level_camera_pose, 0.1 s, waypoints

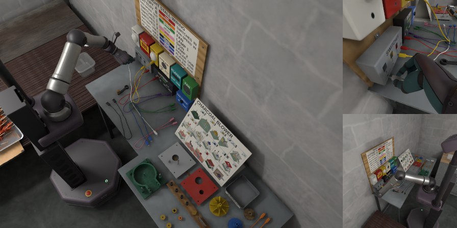R -244 1581 1344, 48 79 37, 61 0 -79, 1, tips 16 35 124, 16 56 126, 6 45 63, -10 43 56, -22 42 51. Base. Camera 1634, 1 87 50, 100 -1 0
R439895586548579537561500421001t500500500i500500500m500500500r500500500l500500500 B500500500

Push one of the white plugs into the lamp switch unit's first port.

R439895586548579537561500421000t501512496i502488495r500499501
